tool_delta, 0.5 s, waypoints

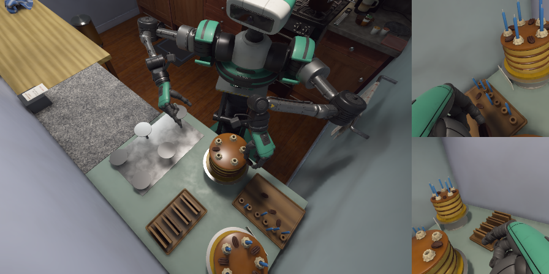R -79 610 458, 70 65 -29, -35 -3 -94, 60, tips 15 -5 124, 15 98 125, 6 44 74, -10 40 66, -22 39 60. L 174 645 265, -21 97 -13, -55 -1 83, 17, tips 15 -23 124, 15 -66 126, 7 -44 68, -10 -41 60, -21 -41 54. Base. Camera 887, 1 87 50, 100 -1 0

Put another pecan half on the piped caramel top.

R500500500500500500499t500500500m500500499r500500499l500500500 L503540500509500466485t500495499i501506499m500500500r500500500l500500500 B500500500
